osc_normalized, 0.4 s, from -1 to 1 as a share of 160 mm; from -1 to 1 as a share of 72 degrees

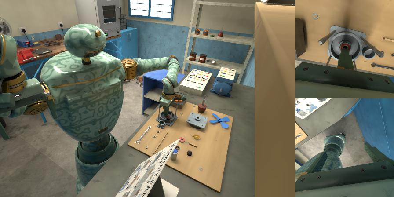R 318 -278 316, 0 0 -100, 0 -100 0, 110. L 352 315 48, 0 0 -100, 28 -96 -1, 0. Base. Camera 777 -272 633, -59 59 -56, 69 72 3

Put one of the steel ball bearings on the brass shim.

[0.000, 0.000, 0.000, 0.000, 0.000, 0.000, -1.00, 0.000, 0.004, -0.047, 0.000, 0.000, 0.000, 0.99, 0.000, 0.000, 0.000]
